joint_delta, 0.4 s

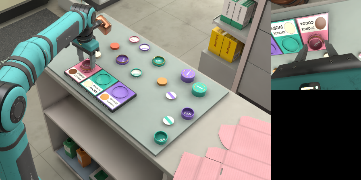R joints -24 -2 107 0 76 24, 576 233 61, 0 0 -100, 0 100 0, 57. Base. Camera -144 -603 1014, 55 44 -72, 64 -77 2

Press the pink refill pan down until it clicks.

R500497492500510500500 B500500500
